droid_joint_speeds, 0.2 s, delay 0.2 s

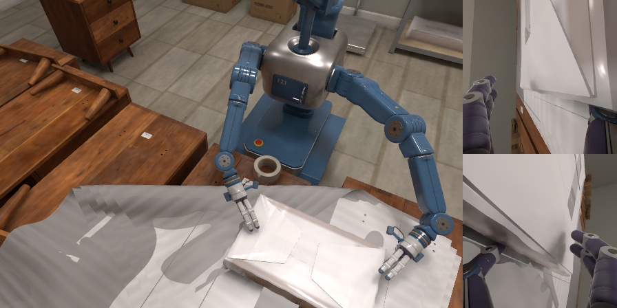R joints 114 -19 56 87 -36 -94, 758 110 74, 47 69 -55, 43 36 83, 99, tips 0 -62 144, 12 55 146, -12 55 146. L joints 110 46 44 67 -58 -106, 725 540 90, 83 -42 -36, -37 6 -93, 126, tips 0 79 144, 12 -74 147, -12 -74 147. Torso joints 201. Camera 1233 292 1056, -56 -30 -77, -47 88 0

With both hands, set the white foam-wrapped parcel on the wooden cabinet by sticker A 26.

[0.16, 0.01, 0.21, 0.08, -0.16, -0.07, 0.30, 0.000, 0.019, 0.000, 0.000, 0.000, 0.000, 0.000, 0.000, 0.000, 0.35, 0.14, 0.37, -0.21, 0.17, -0.10, 0.03, 0.000, -0.010, 0.003, 0.000, 0.000, 0.000, 0.000, 0.000, 0.000, 0.001]
